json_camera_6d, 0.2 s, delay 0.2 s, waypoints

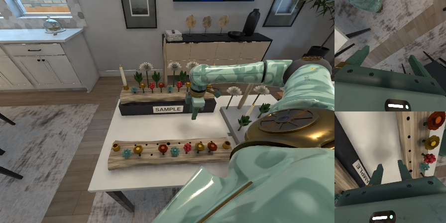R 127 11 641, -1 72 69, 5 69 -72, 42. L -501 329 87, 0 72 70, -73 48 -49, 110. Base. Head -43 44. Camera 605, 0 -72 -70
{"right": {"position": [0.127, 0.011, 0.641], "rotation": [0.999, -0.031, 0.043, 0.053, 0.694, -0.718], "gripper": 0.042}, "left": {"position": [-0.501, 0.329, 0.087], "rotation": [0.685, 0.508, -0.523, -0.729, 0.480, -0.488], "gripper": 0.110}, "base": [0.000, 0.000, 0.000], "head": [-0.753, 0.773]}

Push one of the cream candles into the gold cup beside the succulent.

{"right": {"position": [0.227, -0.010, 0.663], "rotation": [0.998, -0.041, 0.038, 0.056, 0.697, -0.715], "gripper": 0.042}, "left": {"position": [-0.501, 0.329, 0.087], "rotation": [0.685, 0.509, -0.521, -0.729, 0.479, -0.490], "gripper": 0.110}, "base": [0.000, 0.000, 0.000], "head": [-0.752, 0.773]}
